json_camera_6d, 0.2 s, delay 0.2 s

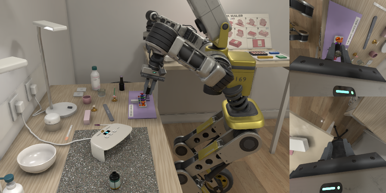R 42 -289 1582, 0 91 41, -62 32 -71, 35. L 14 -24 1198, -26 89 38, -96 -21 -18, 18. Base. Camera 1314, 0 -91 -42
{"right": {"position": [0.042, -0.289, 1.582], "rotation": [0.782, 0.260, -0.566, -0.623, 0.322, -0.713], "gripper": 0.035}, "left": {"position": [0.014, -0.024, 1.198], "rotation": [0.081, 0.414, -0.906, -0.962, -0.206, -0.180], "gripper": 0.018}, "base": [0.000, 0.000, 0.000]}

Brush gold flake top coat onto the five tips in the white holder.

{"right": {"position": [0.042, -0.289, 1.582], "rotation": [0.782, 0.261, -0.566, -0.623, 0.322, -0.713], "gripper": 0.035}, "left": {"position": [0.013, -0.019, 1.200], "rotation": [0.081, 0.415, -0.906, -0.962, -0.206, -0.180], "gripper": 0.000}, "base": [0.000, 0.000, 0.000]}
